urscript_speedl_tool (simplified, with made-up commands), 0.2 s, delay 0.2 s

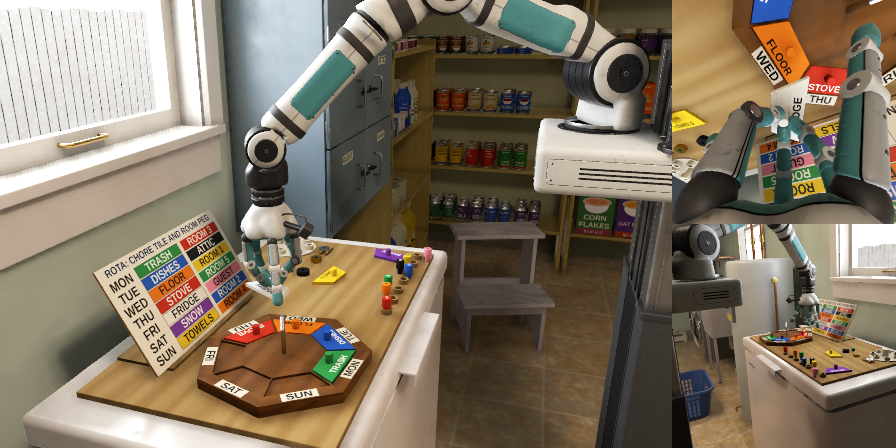R -125 456 1025, 0 100 0, -99 0 12, 8, tips 0 -12 146, 100 -33 140, 7 9 147, -8 10 146, -93 -30 144. Base. Camera 568, 0 32 95, 100 1 0

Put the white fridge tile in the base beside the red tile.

speedl(in_tool([0.241, -0.012, 0.017, -0.02, -0.01, 1.30]), a=5)
rq_move(255)
set_thumb([0.000, 0.000, 0.000])
set_index([0.000, 0.000, 0.000])
set_middle([0.000, 0.000, 0.000])
set_ring([0.000, 0.000, 0.000])
set_little([0.000, 0.000, 0.000])
set_base([0.000, 0.000, 0.00])
